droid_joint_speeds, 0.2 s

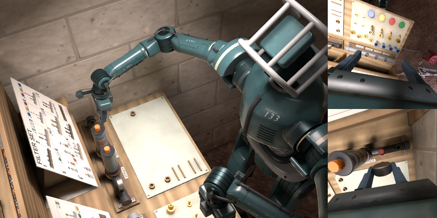R joints 62 68 -70 76 -100 72 11, 503 -496 186, 17 -1 -99, -7 -100 -1, 46. L joints 113 50 -94 111 108 -97 62, 406 199 413, 0 0 -100, 0 100 0, 110. Torso joints 489. Base. Camera 721 586 1530, -27 -57 -78, -88 48 -5

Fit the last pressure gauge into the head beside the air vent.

[0.23, -0.34, 0.11, -1.14, 0.09, 0.15, -0.86, 0.67, 0.00, 0.00, 0.00, -0.01, 0.00, 0.00, 0.00, 0.00, 0.000, 0.000, 0.000, 0.00]
